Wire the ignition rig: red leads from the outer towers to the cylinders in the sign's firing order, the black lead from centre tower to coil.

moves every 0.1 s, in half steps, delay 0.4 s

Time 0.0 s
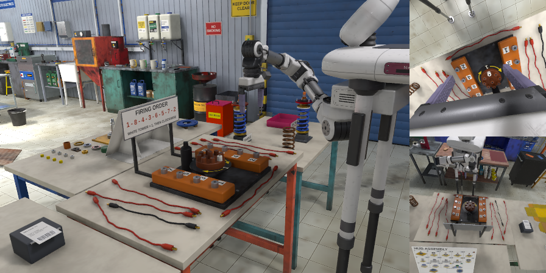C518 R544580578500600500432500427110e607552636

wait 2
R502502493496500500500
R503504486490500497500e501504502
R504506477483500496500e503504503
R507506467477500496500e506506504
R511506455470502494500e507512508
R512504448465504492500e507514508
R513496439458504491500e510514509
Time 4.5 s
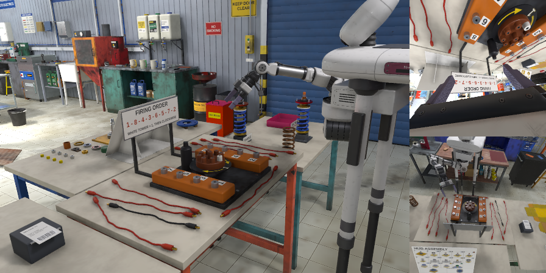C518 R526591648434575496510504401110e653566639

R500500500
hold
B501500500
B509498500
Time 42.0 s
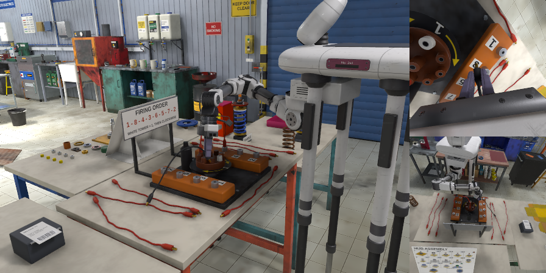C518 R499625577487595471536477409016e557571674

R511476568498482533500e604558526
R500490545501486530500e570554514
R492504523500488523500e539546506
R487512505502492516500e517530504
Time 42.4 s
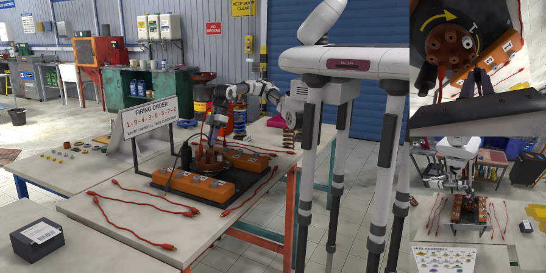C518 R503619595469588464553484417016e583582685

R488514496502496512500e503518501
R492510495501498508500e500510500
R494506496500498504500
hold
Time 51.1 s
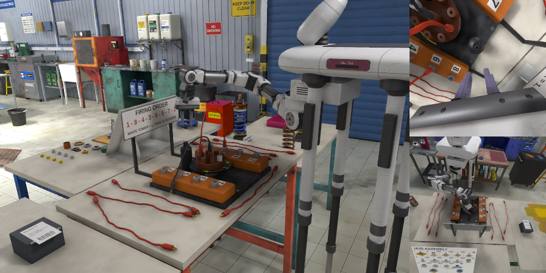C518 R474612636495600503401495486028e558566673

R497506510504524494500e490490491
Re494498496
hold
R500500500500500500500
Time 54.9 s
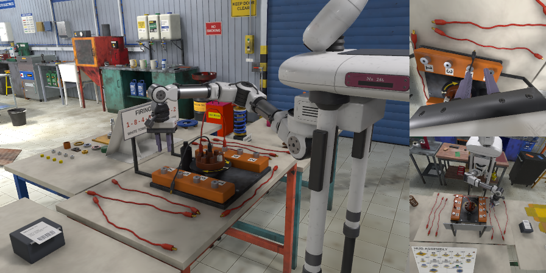C518 R456615563504600505401503517028e539566591

R507524495509532496500
R506526493509532496500
R506528493509532496500
R507530495509532496500e488496490
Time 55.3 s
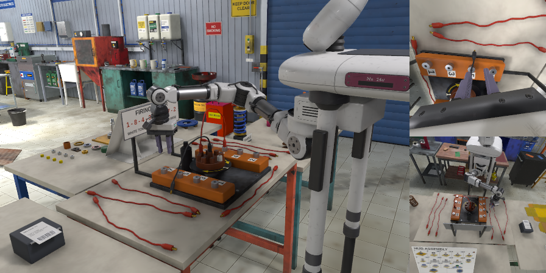C518 R457618562507599509405503532028e537566591

R507528495509532496500
R506524493509530496500
R505536496507524497500
R505550502506518498500
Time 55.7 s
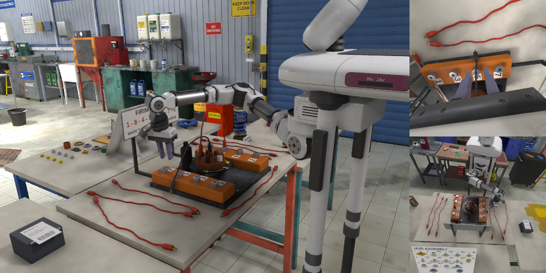C518 R459624561512598514416503554028e535566589

R503548503504510499500
R503532501503504501500
R503518501501502502500
R501510502
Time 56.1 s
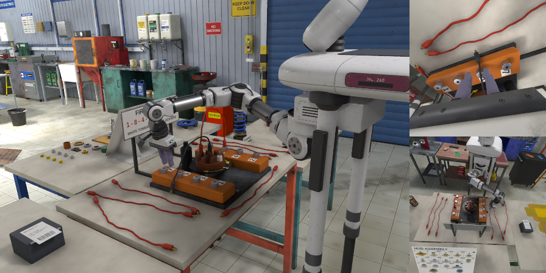C518 R460632561517597517427501569028e532568588

hold
hold
hold
hold
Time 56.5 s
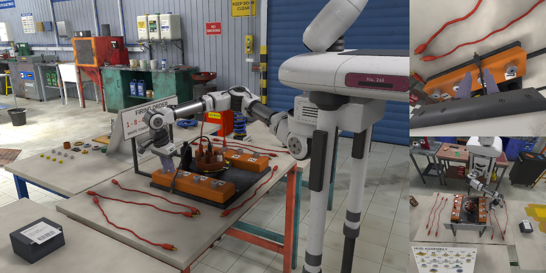C518 R460637561517597517429500570028e532570589

hold
R503514501497500497500e497500499
R503530503493500494500
R503548503490500491500
R504560505488500492500
R504552505491502493500
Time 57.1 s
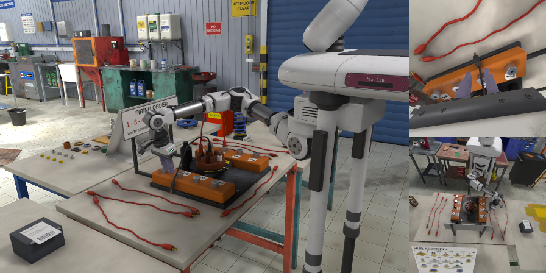C518 R460637561517597517429500570028e532570589

R503538503
R503526501497500499500
R503524501
R501520502
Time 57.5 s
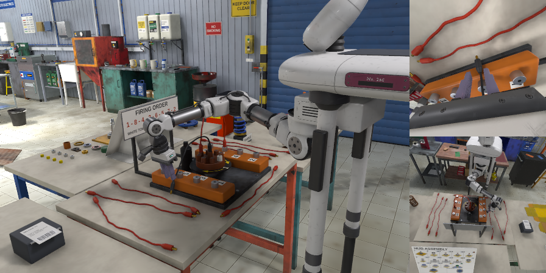C518 R461648562523597510429509570028e531578590

R500516500
R502510499
R503506501
hold
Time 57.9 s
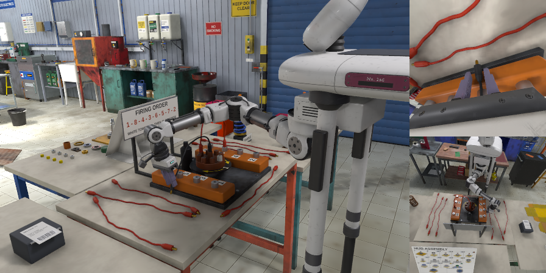C518 R462654562524597508430512570028e531581590

hold
R500500500500500500472
hold
hold
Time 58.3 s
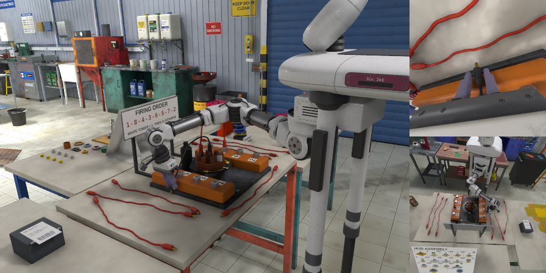C518 R462656562524597508430511570028e531582591

hold
hold
hold
hold
hold
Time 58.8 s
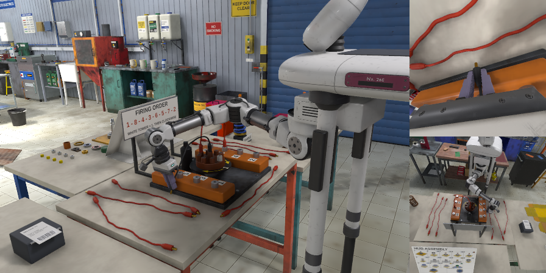C518 R462656562524597508430511570016e531582591

R499476498e499482496
R497450499502502499500e497468493
R482424498507506495500e481462477
R471412503509510490500e464458462
R476418533512514487500
R492434569516514485500
R512446592515514488500
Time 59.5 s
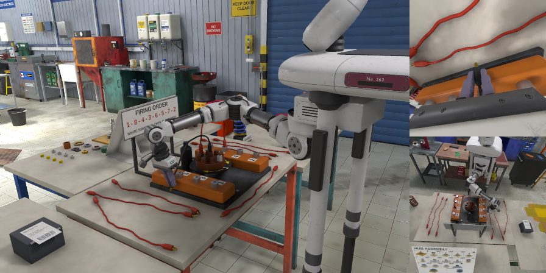C518 R461649562524597509431511571016e529577589

R523450598513510491500
R530452600513510491500e519472505
R530454600513510489500e515474501
R525454599513510489500e506482498
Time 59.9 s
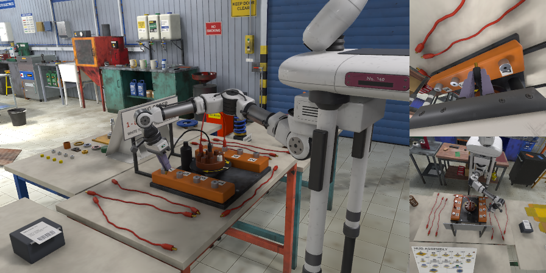C518 R458633572535593515439510578016e526570584

R522452601515510488500e497488493
R519450600515510488500e489482483
R520450595513510491500e485478478
R523464583513510491500e491486482
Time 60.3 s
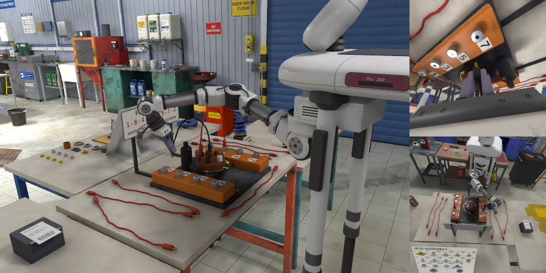C518 R464622593543588520446507584016e529565585

R528488566512508491500e498498494
R525508544509504495500e507502508
R520516524506502498500e511502513
R512514510e506502510
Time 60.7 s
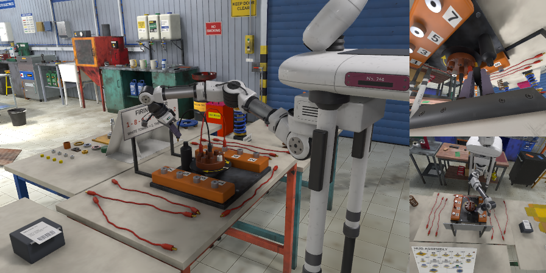C518 R468612614551582524453503588016e527562581

R506508504e504500505
R503504501500500500500
hold
hold
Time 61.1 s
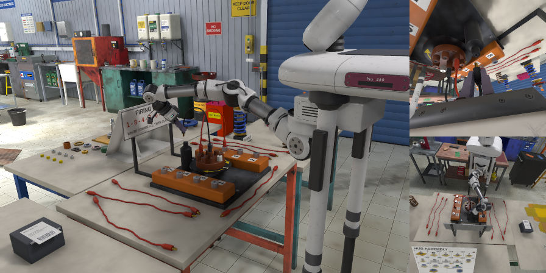C518 R473613622555579527456500590016e528563583

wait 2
R501512504501500497500
R505522507500500496500
R504526505
R501522502
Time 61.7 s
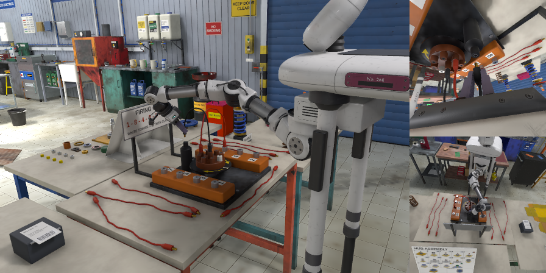C518 R474614622555579527456500590016e529563583

R500518500
R500516500
R500514500
R500512500
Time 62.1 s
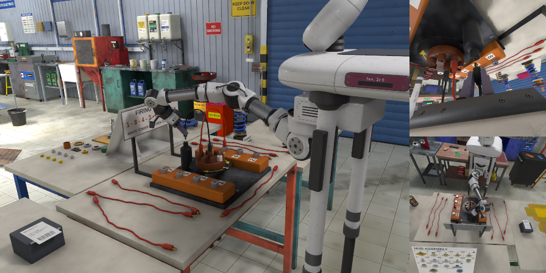C518 R474618623557578527456500590016e528565584

hold
hold
hold
R500512500
